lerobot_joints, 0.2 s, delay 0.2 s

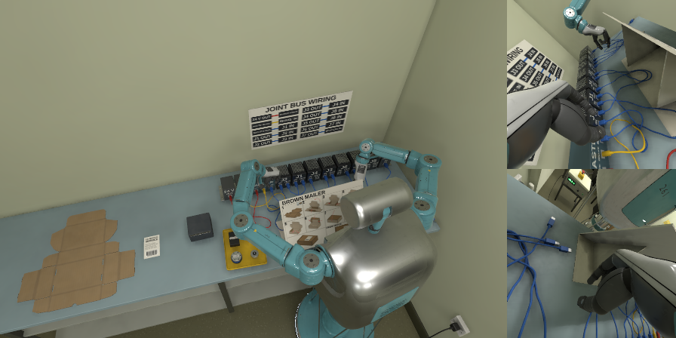R joints 81 56 -84 90 111 -87 -111, 436 -290 126, 20 0 -98, -75 64 -15, 16, tips 15 25 124, 15 69 125, 6 43 74. L joints 90 34 -80 70 112 -68 -50, 564 133 218, 1 -2 -100, -15 99 -3, 15, tips 15 -26 124, 15 -68 126, 6 -44 74. Torso joints 352. Base. Camera -277 550 1492, 59 -23 -78, -41 -91 -5
{"right_j1.pos": 80.8, "right_j2.pos": 56.3, "right_j3.pos": -83.6, "right_j4.pos": 90.1, "right_j5.pos": 110.9, "right_j6.pos": -86.5, "right_j7.pos": -110.9, "right_grip.pos": 16, "right_thumb_x.pos": 14.8, "right_thumb_y.pos": 25.2, "right_thumb_z.pos": 124.3, "right_index_x.pos": 15.5, "right_index_y.pos": 68.8, "right_index_z.pos": 125.4, "right_middle_x.pos": 6.1, "right_middle_y.pos": 43.1, "right_middle_z.pos": 74.0, "left_j1.pos": 89.8, "left_j2.pos": 33.6, "left_j3.pos": -80.2, "left_j4.pos": 70.2, "left_j5.pos": 111.7, "left_j6.pos": -68.0, "left_j7.pos": -50.2, "left_grip.pos": 16, "left_thumb_x.pos": 15.4, "left_thumb_y.pos": -26.0, "left_thumb_z.pos": 124.1, "left_index_x.pos": 14.9, "left_index_y.pos": -68.1, "left_index_z.pos": 125.7, "left_middle_x.pos": 6.2, "left_middle_y.pos": -43.7, "left_middle_z.pos": 74.0, "t1.pos": 352.0, "forward.pos": 0.0, "left.pos": 0.0, "turn_left.pos": 0.0}

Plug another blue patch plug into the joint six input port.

{"right_j1.pos": 73.1, "right_j2.pos": 61.4, "right_j3.pos": -84.5, "right_j4.pos": 97.9, "right_j5.pos": 111.3, "right_j6.pos": -92.8, "right_j7.pos": -134.5, "right_grip.pos": 16, "right_thumb_x.pos": 14.8, "right_thumb_y.pos": 25.3, "right_thumb_z.pos": 124.3, "right_index_x.pos": 15.4, "right_index_y.pos": 68.5, "right_index_z.pos": 125.4, "right_middle_x.pos": 6.0, "right_middle_y.pos": 43.2, "right_middle_z.pos": 74.2, "left_j1.pos": 89.9, "left_j2.pos": 33.6, "left_j3.pos": -80.3, "left_j4.pos": 70.2, "left_j5.pos": 111.7, "left_j6.pos": -68.0, "left_j7.pos": -50.2, "left_grip.pos": 15, "left_thumb_x.pos": 15.4, "left_thumb_y.pos": -25.8, "left_thumb_z.pos": 124.1, "left_index_x.pos": 15.2, "left_index_y.pos": -68.3, "left_index_z.pos": 125.7, "left_middle_x.pos": 6.2, "left_middle_y.pos": -43.8, "left_middle_z.pos": 74.2, "t1.pos": 352.0, "forward.pos": -0.1, "left.pos": -0.1, "turn_left.pos": 0.0}
